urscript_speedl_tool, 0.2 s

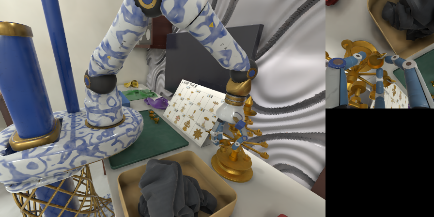R 229 308 449, -6 100 0, -80 -5 60, 43, tips 0 -44 146, 19 12 147, -20 11 147. Base. Camera 1255, 1 39 92, 100 -4 0

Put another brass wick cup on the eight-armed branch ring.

speedl(in_tool([0.000, 0.002, -0.047, 0.00, 0.00, 0.00]), a=5)
rq_move(178)
set_thumb([0.000, 0.000, 0.000])
set_index([0.000, 0.000, 0.000])
set_middle([0.000, 0.000, 0.000])
set_base([0.000, 0.000, 0.00])
